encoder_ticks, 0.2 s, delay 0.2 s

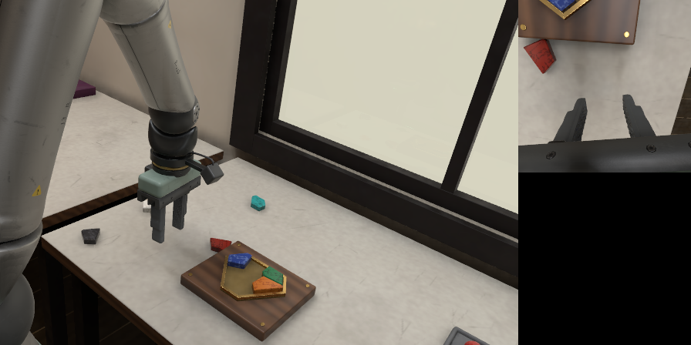R joints 24 13 42 129 -13 42 -71, 394 95 63, 0 0 -100, -99 -15 0, 44. Torso joints 437. Camera -86 -412 544, 73 51 -45, 62 -78 13
2317,2197,2529,3520,1895,2523,1244,44,437

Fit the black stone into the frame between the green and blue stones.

2069,2198,2479,3532,1901,2504,1896,44,437
